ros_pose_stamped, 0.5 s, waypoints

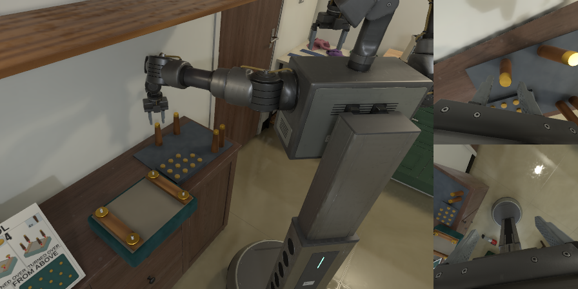R 381 -70 581, 0 0 -100, 0 -100 0, 110. L 512 610 154, -1 0 -100, 18 -98 0, 47. Base. Camera -652 525 970, 76 -14 -64, -14 -99 6
right_pose: {position: {x: 0.3805, y: -0.0696, z: 0.5810}, orientation: {x: 1.000, y: 0.000, z: 0.000, w: 0.000}}
right_gripper: {position: 0.1100}
left_pose: {position: {x: 0.5121, y: 0.6096, z: 0.1538}, orientation: {x: 0.996, y: 0.088, z: -0.003, w: 0.000}}
left_gripper: {position: 0.0470}
base: {forward: 0.0000, left: 0.0000, turn_left: 0.000}

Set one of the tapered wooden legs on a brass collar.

left_pose: {position: {x: 0.5127, y: 0.6097, z: 0.0798}, orientation: {x: 0.996, y: 0.088, z: -0.002, w: 0.000}}
base: {forward: 0.0001, left: 0.0000, turn_left: 0.000}
